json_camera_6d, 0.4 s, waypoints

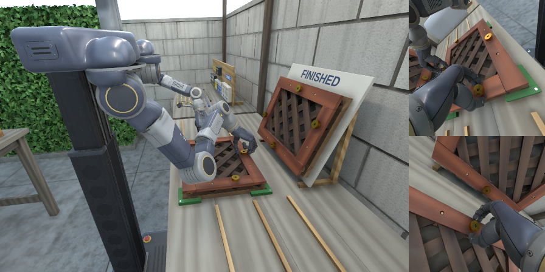R 183 70 918, 4 90 44, 100 -5 0, 38, tips 15 20 124, 24 73 126, 7 73 125, -10 40 66, -21 39 60. L -18 10 1064, 4 90 44, -27 -41 87, 37, tips 15 -21 124, 24 -73 125, 6 -73 125, -10 -40 66, -21 -39 60. Base. Camera 536, -4 -90 -43
{"right": {"position": [0.183, 0.070, 0.918], "rotation": [-0.022, -0.435, 0.900, 0.999, -0.045, 0.003], "gripper": 0.038, "thumb": [0.015, 0.020, 0.124], "index": [0.024, 0.073, 0.126], "middle": [0.007, 0.073, 0.125], "ring": [-0.010, 0.040, 0.066], "little": [-0.021, 0.039, 0.060]}, "left": {"position": [-0.018, 0.010, 1.064], "rotation": [-0.961, 0.155, -0.228, -0.272, -0.409, 0.871], "gripper": 0.037, "thumb": [0.015, -0.021, 0.124], "index": [0.024, -0.073, 0.125], "middle": [0.006, -0.073, 0.125], "ring": [-0.010, -0.040, 0.066], "little": [-0.021, -0.039, 0.060]}, "base": [0.000, 0.000, 0.000]}

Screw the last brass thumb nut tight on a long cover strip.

{"right": {"position": [0.184, 0.070, 0.918], "rotation": [-0.022, -0.436, 0.900, 0.999, -0.045, 0.003], "gripper": 0.038, "thumb": [0.015, 0.020, 0.124], "index": [0.024, 0.073, 0.126], "middle": [0.007, 0.074, 0.125], "ring": [-0.010, 0.040, 0.066], "little": [-0.021, 0.039, 0.059]}, "left": {"position": [-0.018, 0.010, 1.063], "rotation": [-0.805, 0.285, -0.521, -0.592, -0.330, 0.735], "gripper": 0.038, "thumb": [0.015, -0.021, 0.124], "index": [0.024, -0.073, 0.125], "middle": [0.006, -0.073, 0.125], "ring": [-0.010, -0.040, 0.066], "little": [-0.021, -0.039, 0.060]}, "base": [0.000, 0.000, 0.000]}
